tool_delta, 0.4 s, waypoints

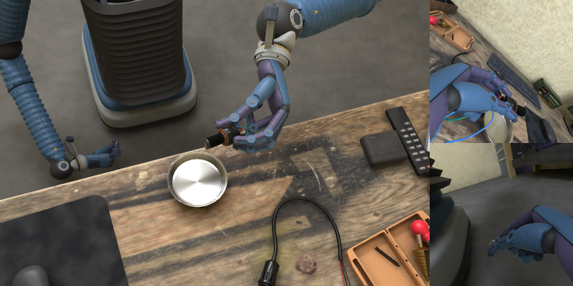R -306 1544 782, 32 50 81, 94 -9 -32, 0, tips 16 38 143, 15 49 142, 6 36 76, -9 33 63. L 65 634 356, -75 9 -66, -66 -20 72, 27, tips 12 -24 145, 24 -64 143, 6 -69 143, -9 -36 57. Camera 1658, 5 89 46, 100 -6 0

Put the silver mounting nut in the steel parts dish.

R591509449500500500500t499504499i501495498m500500498r500500500 L498500500500500500485t504468497i498515495m500522490r500500500
